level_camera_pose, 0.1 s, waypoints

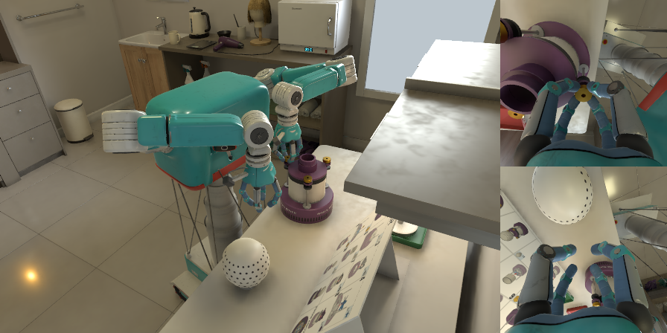R -9 579 712, 0 100 0, 19 0 98, 33, tips 0 -23 123, 23 0 123, 0 23 123, -24 0 123. L 84 608 969, 0 100 0, -95 0 -31, 19, tips 0 16 122, 16 0 122, 0 -16 122, -16 0 122. Base. Camera 783, -3 55 84, 100 6 0
R498645428500600500519500598033t500500500i500500500m500500500r500500500 L521652492500600500405500469019t500500500i500500500m500500500r500500500 B500500500

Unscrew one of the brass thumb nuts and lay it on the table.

R498645428500600500519500598034i501500501m500501500r500500501 L521652492500600500418500443004t500489494i484500491m500516491r517500491 B501500500
